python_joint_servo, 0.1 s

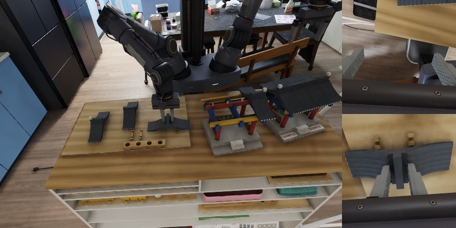R joints 37 37 48 104 -54 64 44, 453 -247 61, 0 0 -100, -15 -99 0, 27. L joints 1 -5 -10 94 -20 87 -10, 340 371 287, 0 0 -100, 0 -100 0, 110. Torso joints 541. Base. Camera 1066 -274 650, -73 5 -68, 14 99 -8
right.servo_j([0.653, 0.651, 0.831, 1.818, -0.944, 1.117, 0.771])
right.gripper.move(0.027)
left.servo_j([0.016, -0.084, -0.171, 1.646, -0.357, 1.515, -0.178])
left.gripper.move(0.110)
torso.move(0.541)
base.move(0.000, 0.000, 0.000)

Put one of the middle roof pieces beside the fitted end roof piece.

right.gripper.move(0.000)
